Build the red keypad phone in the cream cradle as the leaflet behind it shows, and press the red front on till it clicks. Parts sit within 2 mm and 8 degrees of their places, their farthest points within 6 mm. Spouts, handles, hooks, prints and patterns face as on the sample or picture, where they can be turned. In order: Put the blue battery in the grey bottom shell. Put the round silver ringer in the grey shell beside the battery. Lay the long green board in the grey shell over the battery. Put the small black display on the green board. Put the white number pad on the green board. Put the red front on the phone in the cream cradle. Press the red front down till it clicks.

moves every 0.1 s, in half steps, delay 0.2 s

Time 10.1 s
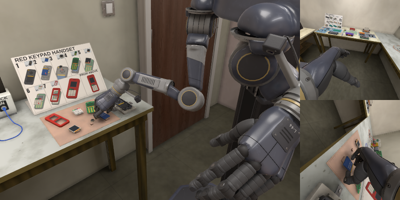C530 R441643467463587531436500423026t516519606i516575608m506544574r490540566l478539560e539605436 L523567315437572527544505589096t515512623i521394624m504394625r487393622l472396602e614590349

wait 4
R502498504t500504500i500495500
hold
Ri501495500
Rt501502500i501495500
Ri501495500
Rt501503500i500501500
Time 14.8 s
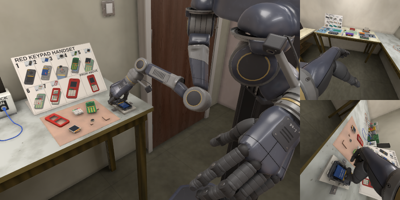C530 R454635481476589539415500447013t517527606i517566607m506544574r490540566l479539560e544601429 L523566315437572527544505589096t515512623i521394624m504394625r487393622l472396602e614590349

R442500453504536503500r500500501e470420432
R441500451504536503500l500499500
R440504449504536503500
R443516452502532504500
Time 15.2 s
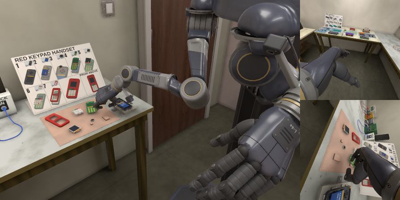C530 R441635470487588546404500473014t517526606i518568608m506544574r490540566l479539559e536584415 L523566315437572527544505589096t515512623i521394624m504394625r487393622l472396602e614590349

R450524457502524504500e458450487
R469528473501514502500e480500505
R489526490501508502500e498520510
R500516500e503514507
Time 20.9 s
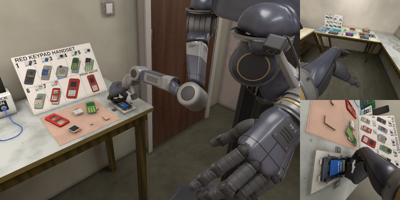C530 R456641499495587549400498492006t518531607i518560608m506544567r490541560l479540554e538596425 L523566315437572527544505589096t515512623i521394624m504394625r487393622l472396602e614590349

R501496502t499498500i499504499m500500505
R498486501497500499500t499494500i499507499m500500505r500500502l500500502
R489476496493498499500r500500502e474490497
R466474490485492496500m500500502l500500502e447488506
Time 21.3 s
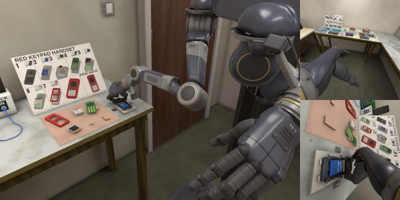C530 R455640499495587549400499492011t518528607i517566608m506543571r490541562l478540556e537595424 L523566315437572527544505589096t515512623i521394624m504394625r487393622l472396602e614590349

R441478484476488496500r500500502e422486518
R431488482471486494500m500500501r500500502e408482526
R429494481468484493500l500499501e405476533
R429498481466482494500r500500502l501499502e407470538
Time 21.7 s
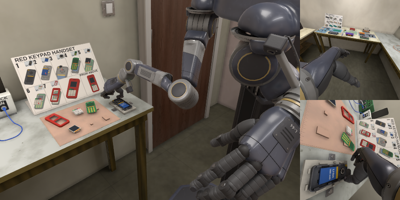C530 R446635495495593536401500486019t517523607i517571608m506543574r490541564l478540558e521592428 L523567315437572527544505589096t515512623i521394624m504394625r487393622l472396602e614590349

R431502480466484494500e413466544
R431508482469486495500e423468548
R437514484474486497500e438472550
R456520488481490498500
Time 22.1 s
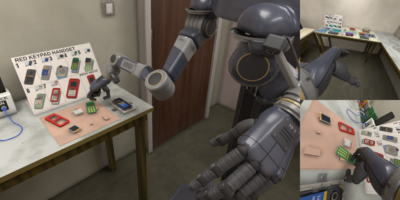C530 R430636490498599511404501474019t517523607i517571608m506543574r490541566l479539560e502585437 L523566315437572527545505589096t515512623i521394624m504394625r487393622l472396602e614590349

R481524493491496500500
R497516499
R503504501498500501500
hold
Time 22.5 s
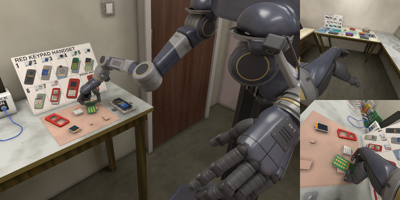C530 R422641487499600500405499468019t517523607i517571608m506543574r490541566l479539560e497583443 L523566315437572527545505589096t515512623i521394624m504394625r487393622l472396602e614590349

hold
R500508500
R500514500500498500500
R501514502
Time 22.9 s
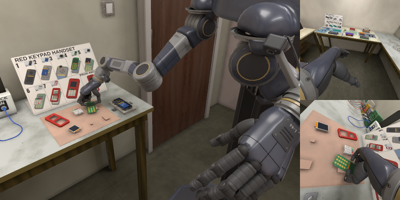C530 R422641487499600499405499468019t517523607i517571608m506543574r490541566l479539560e497583443 L523566315437572527544505589096t515512623i521394624m504394625r487393622l472396602e614590349

R501512502
hold
hold
Rt500504500i500496500
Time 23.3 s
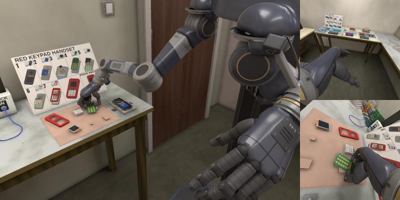C530 R422644487499600499406499467019t517523607i517571607m506543574r490541566l479539560e497584444 L523566315437572527544505589096t515512623i521394624m504394625r487393622l472396602e614590349

Rt500505500i500495500
hold
Rt500498500i501495500
Rt500499500i500499500
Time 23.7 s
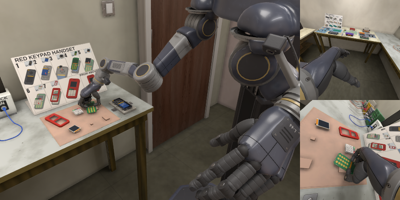C530 R422644487499600499406499467015t517526607i517567608m506543574r490541566l479539560e497584444 L523566315437572527544505589096t515512623i521394624m504394625r487393622l472396602e614590349

Rt500502499i501497499m500500499r500500498l500500499
R503498501m500500497r500500497l500500497
R505488502t500505499i500496499
R510474502501496502500t500505498i500495498m500500497r499500497
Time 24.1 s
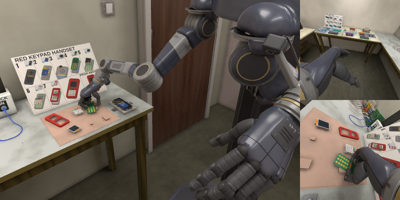C530 R422644487499600499406499467015t517525607i518566608m506544573r491541565l479539559e497584444 L523567315437572527545505589096t515512623i521394624m504394625r487393622l472396602e614590349

R528462502500490500500t500505498i501494498m500500497r499500497l500500498
R551458504500486500500t500506497i501493497m500500497l500500498e505498487
R577470507500480500500t500507497i501492497m500500497r500500497l501501498e514508487
R597486509500474500500m500500497l501501498e522522494
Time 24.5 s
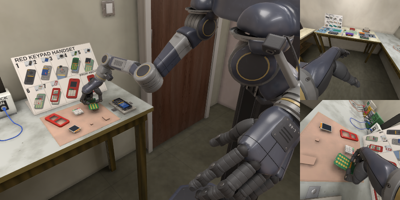C530 R428637488499600500408499461014t517526607i517566608m506544569r490540561l479539556e498584442 L523567315437572527544505589096t515512623i521394624m504394625r487393622l472396602e614590349

R605496511499472498500e525530501
R605500511499472498500i502491496m500500497r500501497l500500498e526530508
R594506510497476499500e524528508
R577512507497482499500m500501497l500500498e522526509
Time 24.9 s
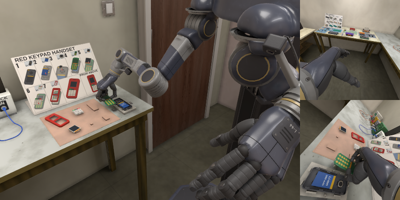C530 R450635489499600500418499443014t517526607i517566608m506544566r490541559l479540554e504590441 L523566315437572527544505589096t515512623i521394624m504394625r487393622l472396602e614590349

R552518506499488498500e519522507
R529520504t501507497r500501499l500501499e513514505
R512514503499498498500e505506502
hold
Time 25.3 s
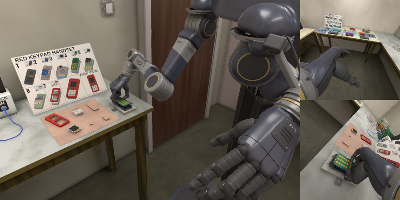C530 R461638490499600499423499436015t517526607i518566608m506545563r490541557l478541552e508595442 L523566315437572527544505589096t515512623i521394624m504394625r487393622l472396602e614590349

Rr500501499l500501499
hold
hold
R503504501502500504500
R503508501503502505500
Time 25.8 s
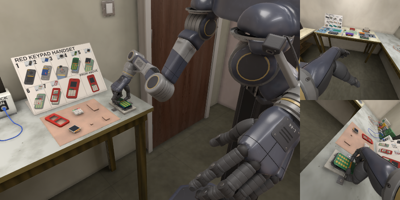C530 R462639491500600499424499436015t518526607i518566608m506545563r490543556l478542551e508595442 L523566315437572527544505589096t515512623i521394624m504394625r487393622l472396602e614590349

R502508504
R501506502501500502500
R503504501
R502502499
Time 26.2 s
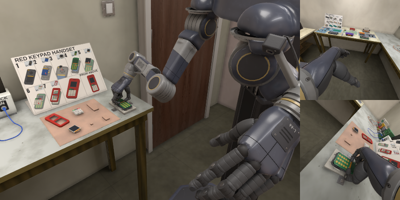C530 R461641491497600500423498436015t518526607i518566608m506545563r490543556l478542551e510595442 L523566315437572527544505589096t515512623i521394624m504394625r487393622l472396602e614590349

R502502499
R501502497
hold
R502500499
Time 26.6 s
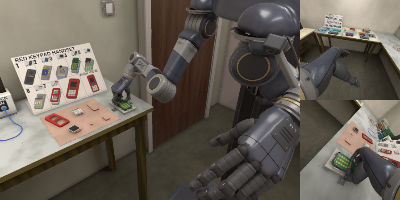C530 R462641490497600501423498436015t518526607i518566608m506545563r490543556l478542551e510595441 L523566315437572527544505589096t515512623i521394624m504394625r487393622l472396602e614590349

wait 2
Rt500506498i501493497
R502498499t500502499i500498499
Rt500499500i500501500
R500494500t500497500i500502500
R496484497501500502500t500496501i500504500
R491474491504500503500t500495500i500505500
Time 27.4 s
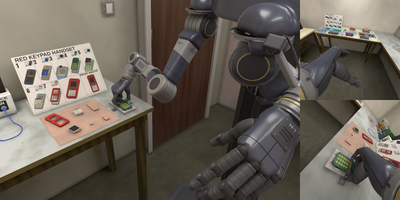C530 R462641490497600500423498436015t517525607i518567608m506545563r490543556l478542551e510595441 L523566315437572527544505589096t515512623i521394624m504394625r487393622l472396602e614590349

R475476472504498505500t499494500i499508500m500499505r500500503l501498503
R456480450508494507500t499496499m500498507r500499504l500499503e512484465
R439488434512492512500m500498508r500498507l501498506e523484456
R431494427514490515500i499501499m500500506r500499504l500499504e533488458
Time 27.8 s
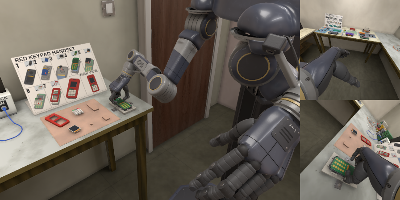C530 R457636485494600503424498435025t517519607i517574608m506544565r490542557l478541552e512593436 L523566315437572527544505589096t515512623i521394624m504394625r487393622l472396602e614590349

R430498423518488518500m500501504r500500504e535492463
R430500423519488520500r500500502l500500502e534496470
R430498423519488520500e529498477
R427498422519488520500m500500501r500500502e523496482
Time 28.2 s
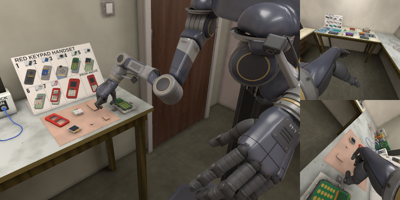C530 R441635469482597514430498429027t516518607i516576607m506543573r490541563l478540557e519591428 L523567315437572527544505589096t515512623i521394624m504394625r487393622l472396602e614590349

R427500422516488519500r500500502l500500501e514494487
R430502425515490517500e505492491
R437508435514492515500r500499501e497494495
R447514446511494513500l501500501e491494500
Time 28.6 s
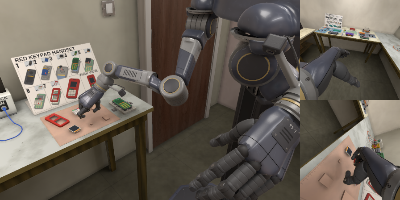C530 R424635452468591525437499422027t516518607i516576607m506543574r490541565l478540558e521589425 L523567315437572527544505589096t515512623i521394624m504394625r487393622l472396602e614590349

R467522469506496508500l501499501
R486524489
R497518499
hold
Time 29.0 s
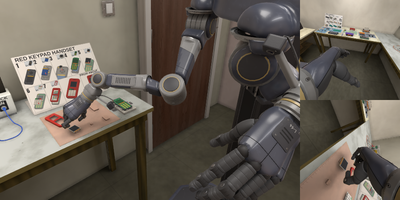C530 R414639441460587530440500420027t516518607i516576607m506543574r490540566l479539559e520589426 L523567315437572527544505589096t515512623i521394624m504394625r487393622l472396602e614590349

hold
hold
R502506504
R502512504
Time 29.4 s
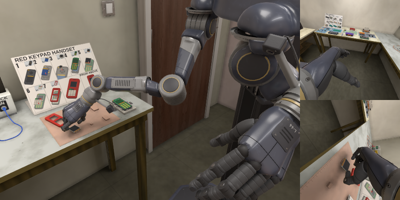C530 R414640441460587529440500420027t516518607i516576607m506543574r490540566l479539560e520589426 L523567315437572527544505589096t515512623i521394624m504394625r487393622l472396602e614590349

R502514504
R502512504
hold
hold
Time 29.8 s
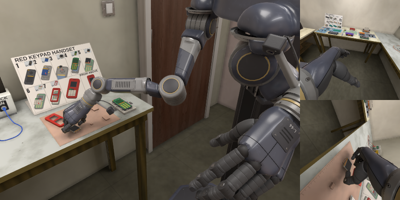C530 R414643442460587529440500420027t516518607i516576607m506543574r490540566l479539560e520591427 L523567315437572527544505589096t515512623i521394624m504394625r487393622l472396602e614590349

hold
Rt501505500i501495500
hold
hold
Rt500502500i500495501
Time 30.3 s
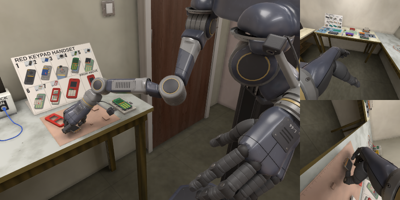C530 R414643442460587529440500420022t517521607i517572607m506543574r490540566l479539560e520591427 L523567315437572527544505589096t515512623i521394624m504394625r487393622l472396602e614590349

hold
Rt499498500i500495500
Rt500500499i500499499
Rt500504499i500497498m500500497r500500498l500501498
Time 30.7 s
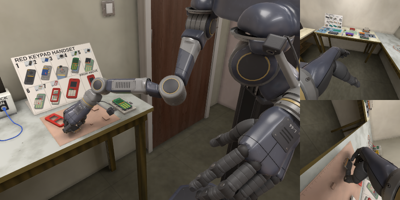C530 R414643442460587529440500420019t517522607i517569608m506543574r490540566l479539560e520591427 L523567315437572527544505589096t515512623i521394624m504394625r487393622l472396602e614590349

R501494502r500500497l501500497
R504482503t501505499i501496499m500500497
R511468513500502500500m500500497r500500497l501500497
R522460527m500500497r500500497e510494489
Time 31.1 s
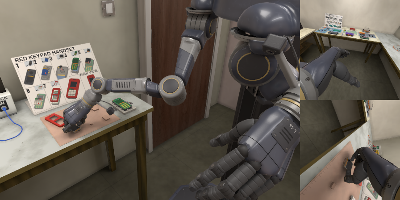C530 R414642442460587529440500420019t517523607i517569608m506543571r490540564l479539557e520590427 L523567315437572527544505589096t515512623i521394624m504394625r487393622l472396602e614590349

R537464544500504500500m500500497l500500498e517502490
R551478564500508500500m500500497r500500497l500500498e526516499
R561490575500510500500e530524508
R562496579500510500500m500500497r499501498l500501498e530524512
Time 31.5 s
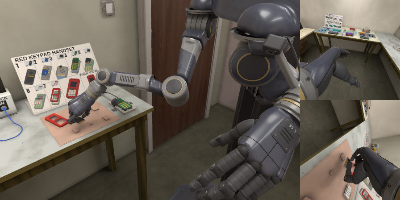C530 R421635451461587531437500422019t517523607i517569608m506544568r491540561l479539554e524592426 L523567315437572527544505589096t515512623i521394624m504394625r487393622l472396602e614590349

R562500579500510500500e527524514
R562502577499510498500e525524515
R562500577499512498500m500501499r500501499l500501499e521522516
R562500579500512500500e519520517
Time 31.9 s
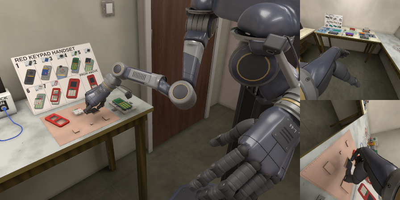C530 R435634468463587534432499427019t517523607i517569608m506544565r490540559l479540553e531597429 L523567315437572527545505589096t515512623i521394624m504394625r487393622l472396602e614590349

R562500579500510500500e516520519
R562500577500508500500r500501499e510520522
R557502572499508498500
R550506562499506498500
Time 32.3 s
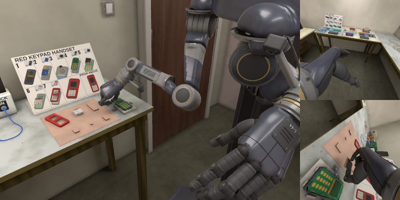C530 R449634485466587536426499433019t517523607i517569608m506544564r490541558l478541552e534602433 L523567315437572527544505589096t515512623i521394624m504394625r487393622l472396602e614590349

R538512546500504500500
R522518527
R510516511502502499500
hold
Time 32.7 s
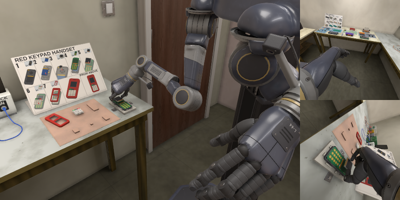C530 R457637495467587537424499435019t517523607i517569608m506544564r490542557l478541552e536605437 L523566315437572527544505589096t515512623i521394624m504394625r487393622l472396602e614590349

R501502502
hold
hold
R501504502498500501500
R502508499496502500500
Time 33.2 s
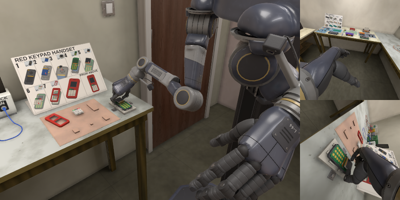C530 R457638496468587538424500436019t517523607i517569608m506544564r490542557l478541552e537605437 L523566315437572527544505589096t515512623i521394624m504394625r487393622l472396602e614590349

R502508499
R500506500498500501500
R501504502
hold
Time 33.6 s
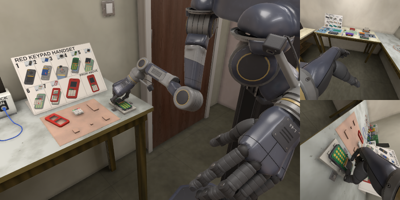C530 R457640495468587537423498436019t517523607i517569608m506544564r490542557l478541552e537605437 L523566315437572527544505589096t515512623i521394624m504394625r487393622l472396602e614590349

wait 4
Rt500503499
R501498502t500501500i500499500
R501496502t500499500i500501500
R501494502t500498500i500502500
R497486499t500496500i500504500
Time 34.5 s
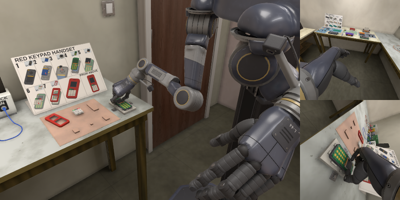C530 R457640496468587536423498436019t517523607i517569609m506544564r490542557l478541552e537605437 L523566315437572527544505589096t515512623i521394624m504394625r487393622l472396602e614590349

R489478496t499498500i499504500m500499504r500499504l500499503
R470478488i499503499m500500506e479492497
R446480480m500500506e466486494
R425486469501498502500i500500499m500500506r500500502l501498503e456482492
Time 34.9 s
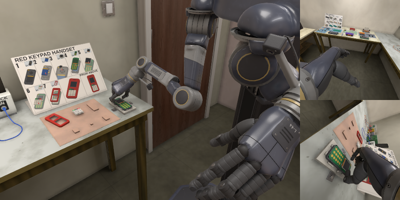C530 R455636495468587537423498436024t517520607i517573608m506544566r490541559l478540553e534604437 L523566315437572527544505589096t515512623i521394624m504394625r487393622l472396602e614590349

R414490464r500500502l501498503e451476490
R409492464m500500503e447472492
R409492464r500500502l500500502e446468495
R409492464501498502500m500500501r500500502e446466495
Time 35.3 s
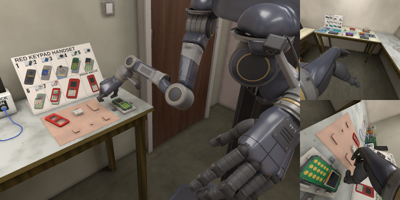C530 R438633488467587536424498435024t516520607i517574607m506544573r490541563l479538557e523599435 L523566315437572527544505589096t515512623i521394624m504394625r487393622l472396602e614590349

R411492463r500500502e448464498
R422494467r500500502l500501501e454468502
R436496473e464474504
R456502481e476484505
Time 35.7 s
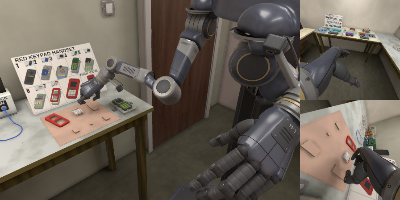C530 R418632480467587537424499435024t516520607i517574607m506544574r490541565l479538559e512592435 L523566315437572527544505589096t515512623i521394624m504394625r487393622l472396602e614590349

R477506489e488492503
R491506495
hold
hold
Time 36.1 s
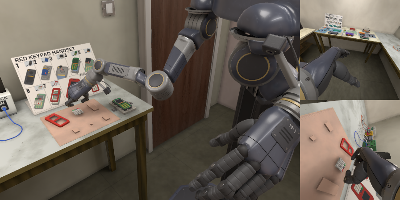C530 R409633476467587537424498435024t516520607i517574607m506544574r490541566l479539559e508589436 L523566315437572527544505589096t515512623i521394624m504394625r487393622l472396602e614590349

hold
Ri499501502
Rt501495508i499507511
Rt502485516i498519517
Rt499474516i499525514
Rt498475509i500520506
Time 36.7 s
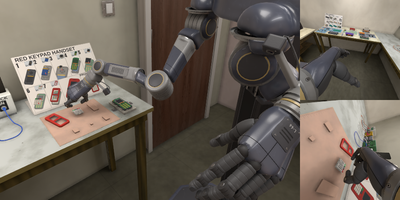C530 R409633476466587537424498435029t517518611i515579615m506544574r490541566l479539559e508589436 L523567315437572527544505589096t515512623i521394624m504394625r487393622l472396602e614590349

Rt499483501
Rt499492499i501505499
Rt499496499
hold
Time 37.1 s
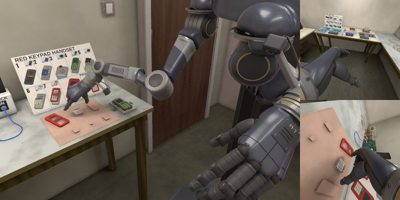C530 R409633476466587537424498435068t516491624i515602625m506544574r490541566l479539559e508589436 L523566315437572527544505589096t515512623i521394624m504394625r487393622l472396602e614590349

hold
hold
R503504501t500506501i500489501
R503508501t500512502i500483502
R503510501t500513501i500484501
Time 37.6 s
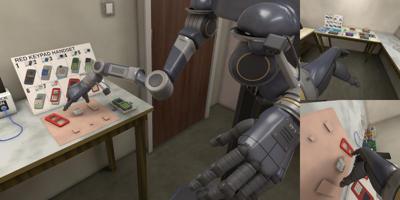C530 R409633476466587537424498435072t515488623i515605624m506544574r490541566l479539559e508589436 L523566315437572527544505589096t515512623i521394624m504394625r487393622l472396602e614590349

R502510504t500513500i500487500
R502510504t500510500i500488500
R501510502t500511500i500494500
R503508501t500511500i500495500
